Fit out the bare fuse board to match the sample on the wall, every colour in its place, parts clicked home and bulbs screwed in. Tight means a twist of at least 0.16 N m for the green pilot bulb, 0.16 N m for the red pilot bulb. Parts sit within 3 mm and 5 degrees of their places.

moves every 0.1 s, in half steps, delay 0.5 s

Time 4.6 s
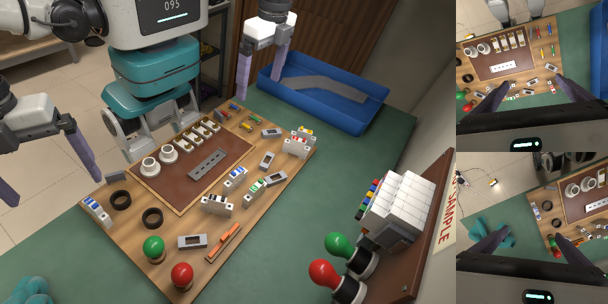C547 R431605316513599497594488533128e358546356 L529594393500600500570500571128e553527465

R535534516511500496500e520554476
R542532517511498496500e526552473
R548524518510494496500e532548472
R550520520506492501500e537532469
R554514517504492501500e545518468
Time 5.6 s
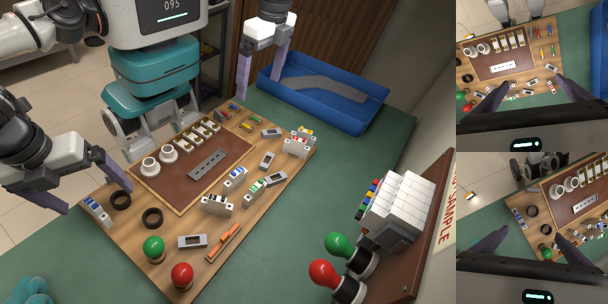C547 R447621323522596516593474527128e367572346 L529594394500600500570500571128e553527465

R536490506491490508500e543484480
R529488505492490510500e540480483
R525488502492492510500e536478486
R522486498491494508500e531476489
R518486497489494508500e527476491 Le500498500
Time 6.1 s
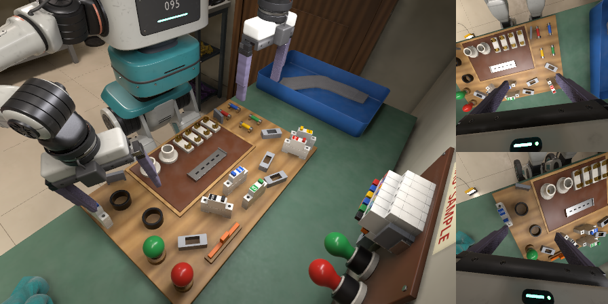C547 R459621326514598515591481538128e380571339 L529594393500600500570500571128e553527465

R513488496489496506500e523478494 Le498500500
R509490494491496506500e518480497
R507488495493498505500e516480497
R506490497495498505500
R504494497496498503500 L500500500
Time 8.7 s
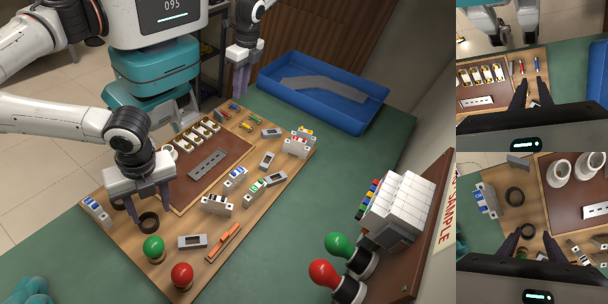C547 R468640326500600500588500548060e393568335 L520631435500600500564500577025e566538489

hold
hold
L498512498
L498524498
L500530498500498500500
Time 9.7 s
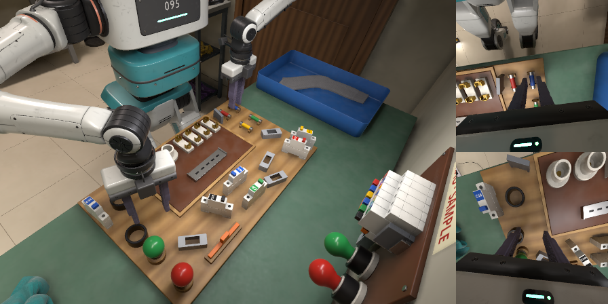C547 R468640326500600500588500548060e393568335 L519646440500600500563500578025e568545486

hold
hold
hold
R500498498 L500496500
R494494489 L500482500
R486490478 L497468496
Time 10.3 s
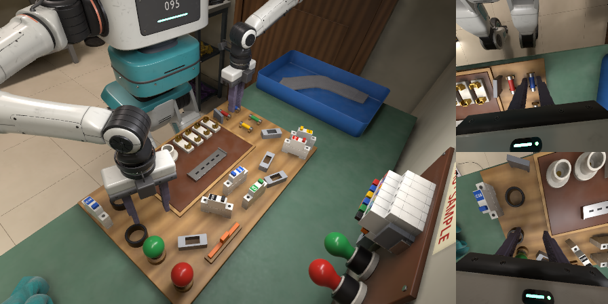C547 R468640326500600500588500548060e393568335 L519648440500600500563500578025e569547485

R475492462 L482456479
R469498451 L466452457
R472506458 L450460436e470468420
R481512473 L440474423e461476403
R492508487 L435486418e456490400
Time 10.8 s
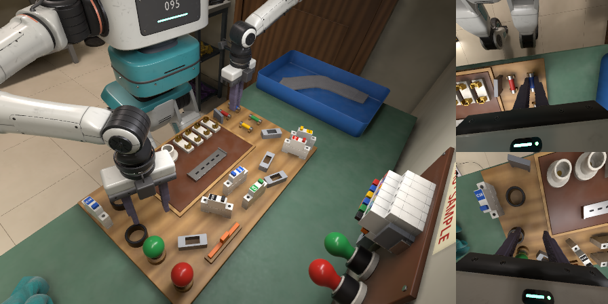C547 R467639324500600500588500548060e392568335 L519646440500600500563500578012e568545486

L435492418e453500407
L435492418e450504413
L435494416e446506420
L435496416
L435498416
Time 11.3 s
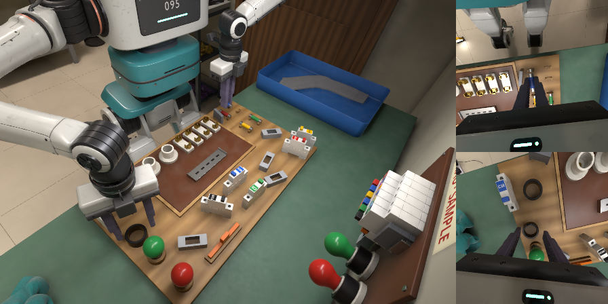C547 R460640314500600500588500548060e389568336 L507636425501600501563499578012e559538465

L437504420
R500500500 L445514428
L463522450
L479526471
L494518487
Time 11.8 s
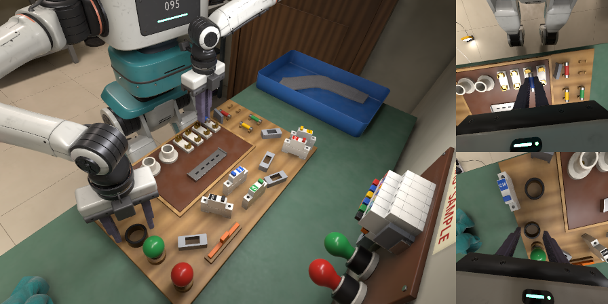C547 R460640314500600500588500548060e389568336 L489634402500600501563499578012e544541442

hold
hold
hold
L500504502
L500508502
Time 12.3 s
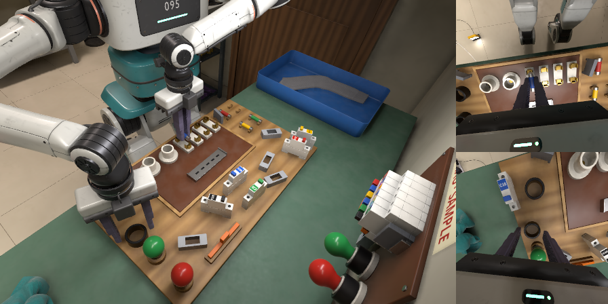C547 R461640314500600500588500548060e389568336 L478639388500600501563499578012e534547432

L500514502500502500500
L500516500
L500510500
hold
hold
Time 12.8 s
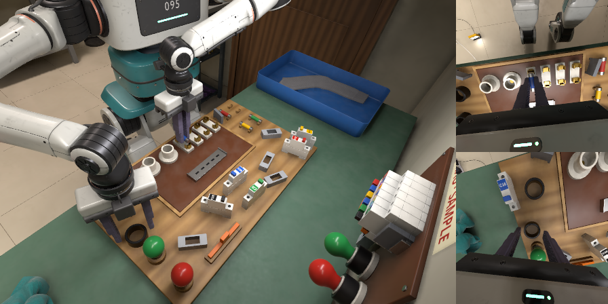C547 R460640314500600500588500548060e389568336 L479640388500600500563500578012e534547432

L500510500
L500518500
L500526500
L500532502
L500526502
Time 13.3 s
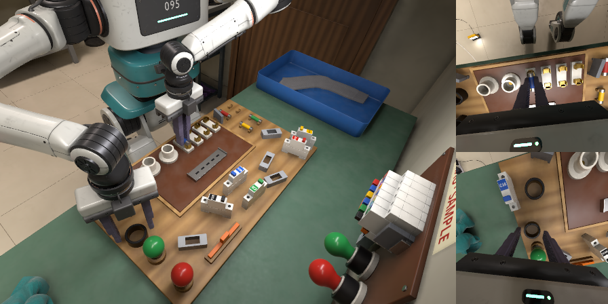C547 R460640314500600500588500548060e389568336 L479642388500600500563500578012e534548432

R500504498
R500516498 L500516502
R500528498 L500508502e498494500
R502534500 L500502502e498492500
R502532500 L500496502
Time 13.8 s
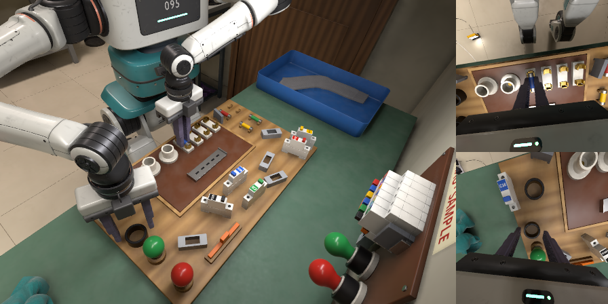C547 R460640315500600500588500548060e389568336 L479643388500600500563500578012e534549432

R500520500
hold
hold
hold
hold
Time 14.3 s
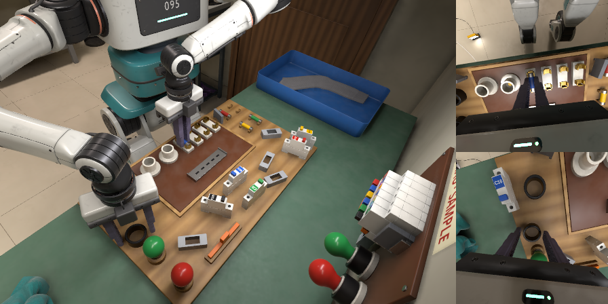C547 R461647314500600500588500548060e389570336 L479643388500600500563500578012e533548432

L500500500500500500500
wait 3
R500500500500500500460 L500500500500500500510
R500500500500500500460 L500500500500500500509
R500500500500500500460
R500500500500500500460
R500500500500500500490
R500500500500500500490
R500494500500500500490 L500492500
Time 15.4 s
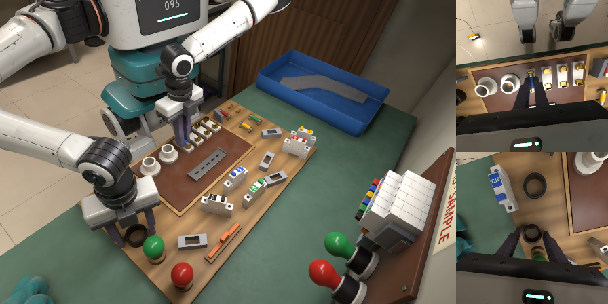C547 R461647314500600500588500548060e389570336 L479643388500600500563500578012e533548432

R500482502 L500474500
R503468516500502500500 L501458504
R505458540500508500500 L507452507
R509458565500512500500 L523456514500500500504
R512464583502516500500 L550468530
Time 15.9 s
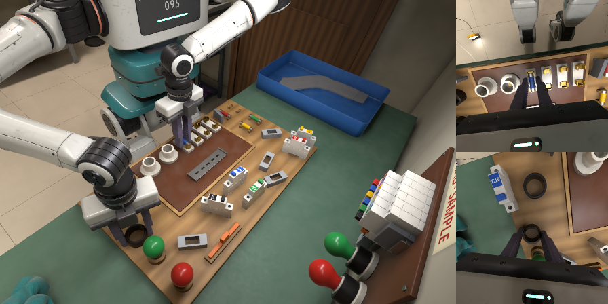C547 R460647314500600500588500548048e389570336 L479643388500600500563500578021e533548432

R514474593502518502500 L573482544
R515478597502518502500 L586494552
R515482597502516500500 L589504556e565492572
R513482597502516500500 L589508556e560496575
R513482597502518500500 L589508556e556502580
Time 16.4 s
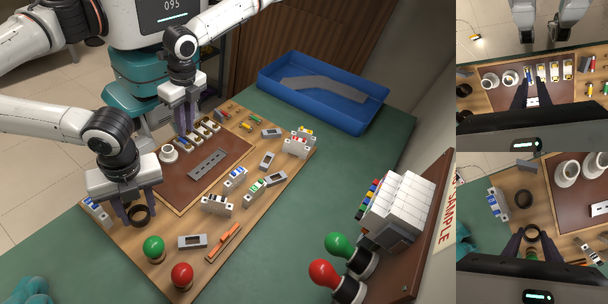C547 R462637327500600499592500540048e387568336 L484632392500600499563500578021e539542438

R515484599502518500500 L589508556e553504584
R515490597500518502500 L589510556e545506586
R514498591500518502500 L589512556
R511508577502516500500e554496497 L588516554
R507518550 L582522551
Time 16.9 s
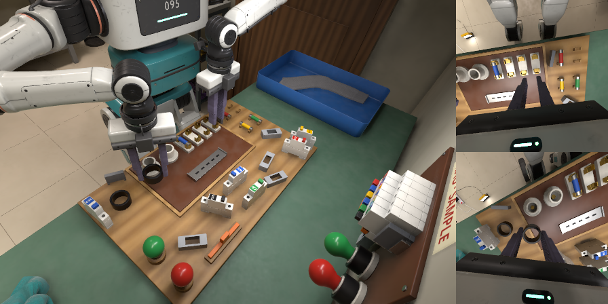C547 R466632354500600500597500525048e393567335 L508632407500600499563501578025e557540459

R502520524502504500500 L568528543
R502512510 L543530527
R500504502 L522526512
L509514503
hold
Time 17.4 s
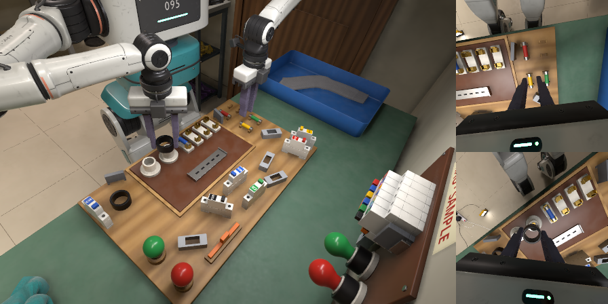C547 R469632375500600499599500512048e407566333 L531636422500600499563501578025e568544483

hold
L500500500
hold
R502504500
R502510498
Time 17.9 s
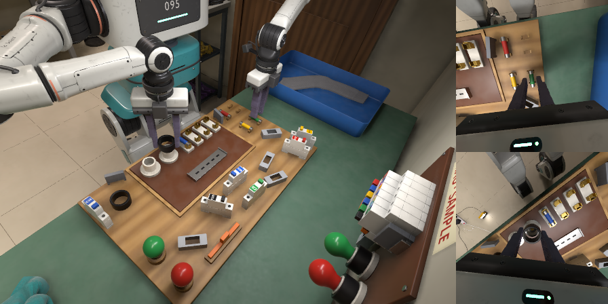C547 R469634376500600500599500511048e408567333 L538641426500600500563500578025e569548489

R500514498
R500512500
R500508502
hold
hold
R498502502
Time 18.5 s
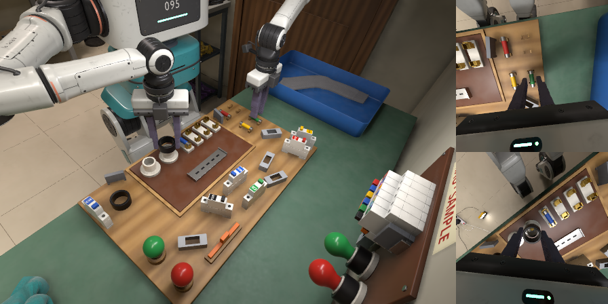C547 R469636376500600500599500511048e408568333 L538641426500600500563500578025e569548489

R498498502
R498502500
R500506500
hold
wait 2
R500510500 L500512500
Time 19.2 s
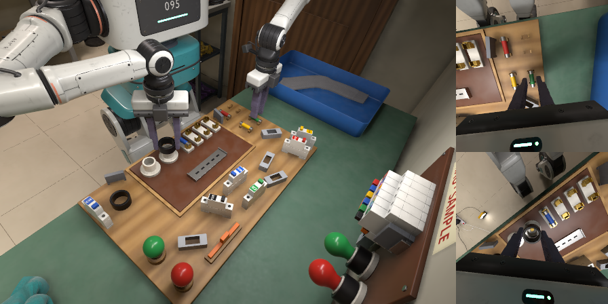C547 R469636376500600500599500511048e408568333 L538641426500600500563500578025e569548489

R500522500 L498524500
R500528500 L498532500e500508486
R500524500 L500530500
R500516500 L500518500
hold
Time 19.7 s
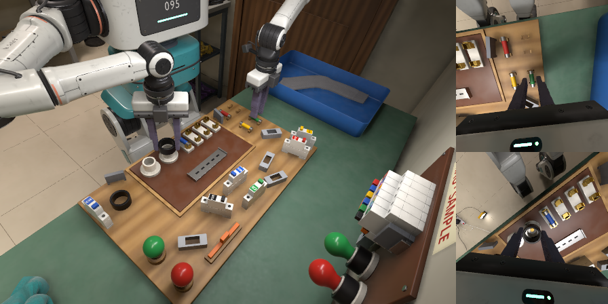C547 R469638376500600500599500511048e408569333 L538642426500600500563500578025e569548488

hold
hold
R500502502500500500510 L500500500500500500475
R500502502500500500506
hold
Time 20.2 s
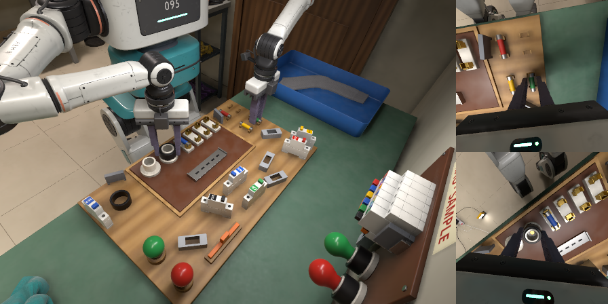C547 R469642376500600500599500511048e408571333 L537648426500600500563500578025e570550486

hold
hold
hold
R500490500
R500472500
R502454498
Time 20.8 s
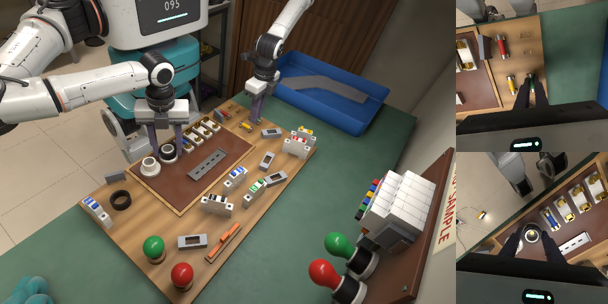C547 R469643376500600500599500511054e408571333 L537648426500600500563500578012e570550486

R504442497500502500500
R520444488500510500476 L500492500
R548454475500520500500 L500478500
R572466461500528500500 L491466493
R587476454500534500500e558480504 L475460486
R593486451500536500500 L453462474
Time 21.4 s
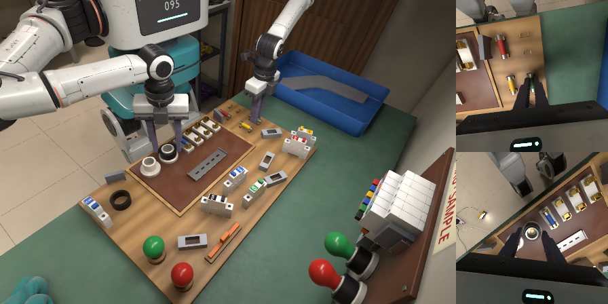C547 R469636376500600500599500511054e408567333 L537648426500600500563500578012e570550486

R595490449500538500500 L430468461
R594492447500538498500 L417478454e473478415
R594492447498538498500 L413486452e467482412
R597494449498538498500 L413490452e461488415
R597494449498538498500 L413492452e455496416
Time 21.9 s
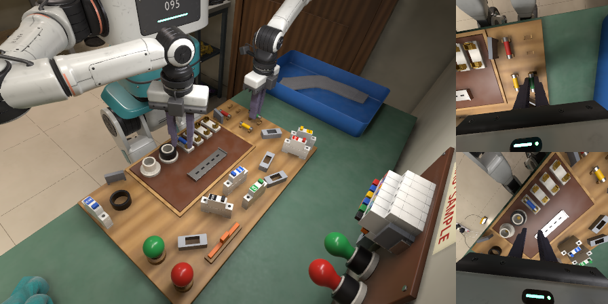C547 R486625368500600500599500487030e421562334 L534640424501600500563500578012e568546483

R595498449498538498500 L413492452e452496421
R589508452497536496500 L413494452e446498424
R572518461497528496500 L417500454e445504430
R546528474498518498500 L419508457e442508435
R522526486498508498500 L437516464
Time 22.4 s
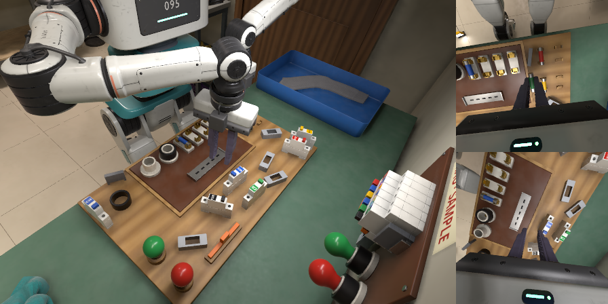C547 R512623354499600501588501453030e442560340 L511635411501600500563499578012e558542459

R507514495 L462522478
L482520491
L495510497
hold
hold
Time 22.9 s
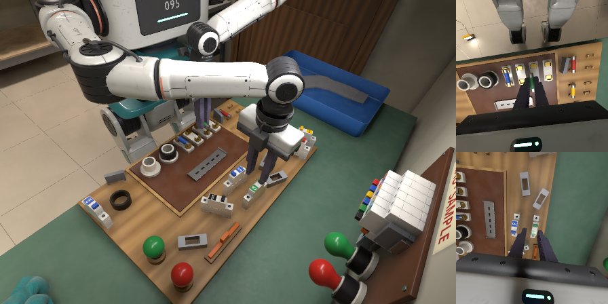C547 R530626345499600501573501432030e456562348 L489636399501600500563499578012e543543440

L500500500
L500502500
L500506502
L500510502
L500514502
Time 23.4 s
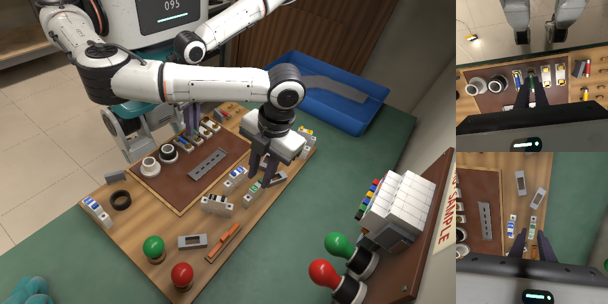C547 R531627344500600500573500432030e456563348 L485639396500600500563500578012e541545438

L500514500
hold
hold
L500510500
L500520500
L500526500
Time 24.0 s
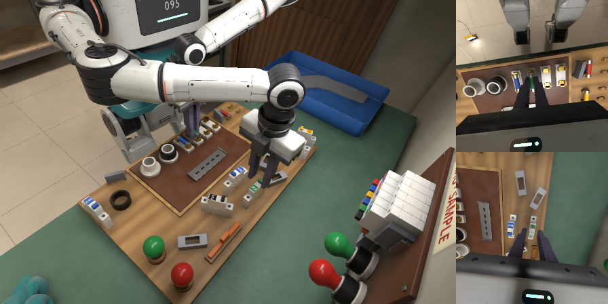C547 R531627344500600500573500432030e456563348 L485642397500600500563500578012e541546438

R500504498 L500532500
R502512498 L500528500
R502524498 L500524500
R502536498 L500516500
R500540498 L500508500
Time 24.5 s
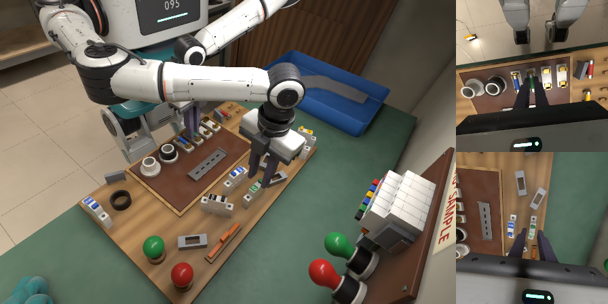C547 R531627344500600500573500432030e456562348 L485643397500600499563500578012e541547438

R500536498 L500502500
R500530498 L498498500
R502516500
hold
hold
